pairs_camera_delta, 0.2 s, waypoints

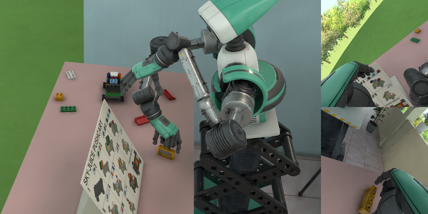R 23 146 1919, -8 82 57, 89 32 -33, 54, tips 15 -1 125, 15 93 126, 6 43 74, -10 40 66, -22 39 59. L -62 -54 1713, -8 82 57, 100 10 0, 96, tips 15 12 123, 21 -106 124, 4 -106 125, -12 -107 122, -28 -104 102. Base. Camera 1251, 8 -82 -57

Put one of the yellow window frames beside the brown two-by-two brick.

R: position x=-1 y=+10 z=+7 rotation rx=+0.0 ry=-0.1 rz=+0.0 grip=-4 thumb thumb_x=+0 thumb_y=+2 thumb_z=+0 index index_x=+0 index_y=-4 index_z=+0 middle middle_x=+0 middle_y=+0 middle_z=+0 ring ring_x=+0 ring_y=+0 ring_z=-1 little little_x=+0 little_y=+1 little_z=+0 | L: position x=+0 y=+0 z=+0 | base forward=+0 left=+0 turn_left=+0.0
